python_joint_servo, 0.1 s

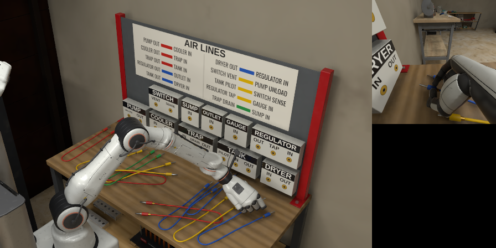R joints 24 40 92 -85 42 145, 711 -418 26, 53 -19 -83, -33 -95 0, 0, tips 25 50 154, 26 79 157, 9 64 89, -14 60 80, -31 60 72. Torso joints 438. Base. Camera -509 -989 1251, 66 53 -53, 62 -78 0
arm.servo_j([0.416, 0.697, 1.601, -1.485, 0.727, 2.535])
arm.gripper.move(0.000)
arm.move_thumb(0.025, 0.050, 0.154)
arm.move_index(0.026, 0.079, 0.157)
arm.move_middle(0.009, 0.064, 0.089)
arm.move_ring(-0.014, 0.060, 0.080)
arm.move_little(-0.031, 0.060, 0.072)
torso.move(0.438)
base.move(0.000, 0.000, 0.000)

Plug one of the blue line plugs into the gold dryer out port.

arm.servo_j([0.417, 0.597, 1.651, -1.474, 0.727, 2.550])
arm.move_thumb(0.025, 0.057, 0.152)
arm.move_index(0.027, 0.073, 0.154)
arm.move_middle(0.009, 0.065, 0.088)
arm.move_ring(-0.014, 0.061, 0.080)
